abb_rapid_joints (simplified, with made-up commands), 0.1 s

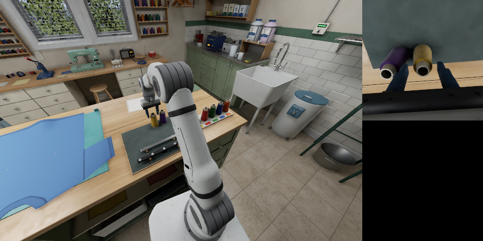R joints -8 33 86 0 61 -2, 645 87 1013, 0 1 -100, -18 98 1, 55. Torso joints 495. Base. Camera 2 122 1531, 69 -25 -68, -34 -94 0
MoveAbsJ [-8.3,32.7,85.9,0.5,61.4,-2.5], v10, fine, tool0;
g_MoveTo 55.1;
Set_torso [494.7];
Set_base [0.0,0.0,0.0];

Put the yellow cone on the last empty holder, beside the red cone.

MoveAbsJ [-8.2,33.5,87.0,0.4,59.3,-2.5], v150, fine, tool0;
Set_base [0.2,0.0,0.0];
